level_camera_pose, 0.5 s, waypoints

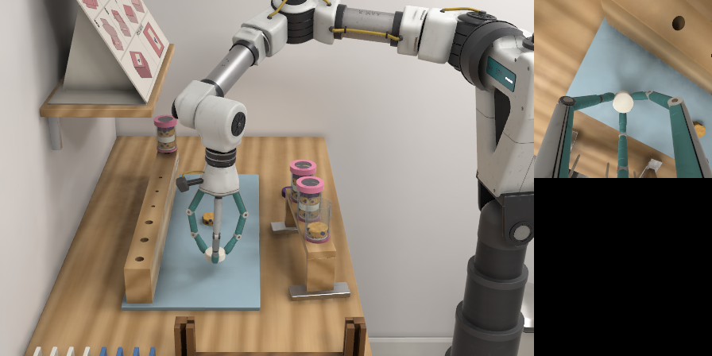R -95 806 1322, -6 100 0, -4 0 100, 37, tips 0 -25 199, 22 12 199, -22 12 199. Base. Camera 868, 1 43 90, 100 -1 0
R476702581494600500496500600037t500500500i500500500m500500500 B500500500

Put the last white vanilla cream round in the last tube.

R513666579494600500496500600023t500502499i498498499m503498499
